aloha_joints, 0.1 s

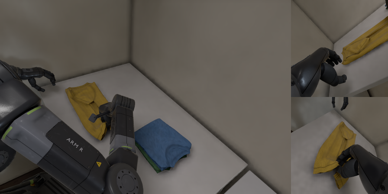R joints 10 57 -32 115 75 -54 -38, 337 -210 43, 2 4 -100, 38 92 5, 1, tips 15 41 122, 21 57 125, 4 57 125, -12 54 122, -28 56 109. L joints -26 20 -5 134 21 -45 -5, 331 170 74, 36 -15 -92, -86 34 -39, 42, tips 15 -18 124, 21 -75 126, 4 -76 125, -12 -76 122, -28 -78 110. Torso joints 340. Base. Camera -78 -619 682, 68 37 -64, 54 -84 8
[-0.454, 0.355, -0.087, 2.346, 0.360, -0.777, -0.083, 0.44, 0.015, -0.018, 0.124, 0.021, -0.075, 0.126, 0.004, -0.076, 0.125, -0.012, -0.076, 0.122, -0.028, -0.078, 0.110, 0.171, 0.997, -0.551, 2.005, 1.313, -0.938, -0.662, 0.01, 0.015, 0.041, 0.122, 0.021, 0.057, 0.125, 0.004, 0.057, 0.125, -0.012, 0.054, 0.122, -0.028, 0.056, 0.109, 0.340, 0.000, 0.000, 0.000]

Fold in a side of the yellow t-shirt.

[-0.454, 0.355, -0.087, 2.346, 0.360, -0.777, -0.083, 0.44, 0.015, -0.018, 0.124, 0.021, -0.076, 0.126, 0.004, -0.076, 0.125, -0.013, -0.076, 0.122, -0.028, -0.078, 0.110, 0.192, 0.993, -0.551, 2.025, 1.305, -0.960, -0.629, 0.00, 0.016, 0.045, 0.121, 0.021, 0.054, 0.123, 0.004, 0.057, 0.124, -0.012, 0.054, 0.122, -0.028, 0.056, 0.109, 0.340, 0.000, 0.000, 0.000]
